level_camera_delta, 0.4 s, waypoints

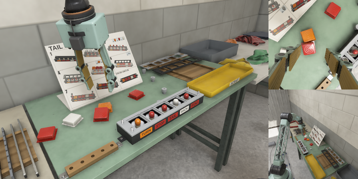R -141 286 604, 6 97 22, 96 1 -28, 75. Base. Camera 444, -2 46 89, 100 5 0

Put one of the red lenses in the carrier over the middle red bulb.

R488533492508470498503 B500500500
